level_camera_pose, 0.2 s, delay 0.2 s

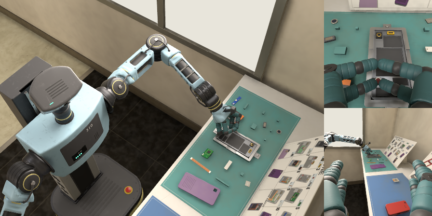R -305 1001 212, 79 7 61, 61 -10 -78, 112, tips 19 -66 131, 19 66 131, -19 66 131, -19 -66 131. L 275 1253 745, 59 68 -45, -60 0 -80, 0, tips 19 7 108, 19 -7 108, -19 -8 109, -19 9 109. Base. Camera 1290, -2 82 57, 100 3 0
R424750303579507561561490422112t500500500i500500500m500500500r500500500 L569813436559568455440500420000t500500500i500500500m500500500r500500500 B500500500

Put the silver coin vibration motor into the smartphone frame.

L569815436559568456440500420000i500501499m500503498r500498498
